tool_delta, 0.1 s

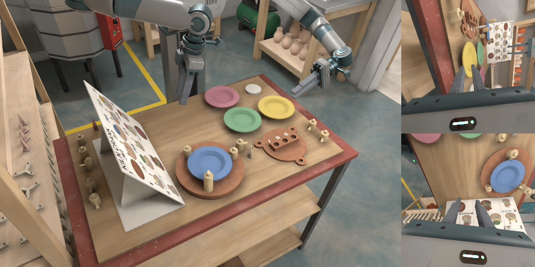R -67 600 783, -24 97 -7, 24 -1 -97, 44. L 393 754 998, -80 40 -44, -36 -91 -19, 21. Base. Camera 1640, 0 70 71, 100 1 0

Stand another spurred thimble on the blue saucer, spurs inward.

R445453514506508520500 L500500500500500500500 B500500500
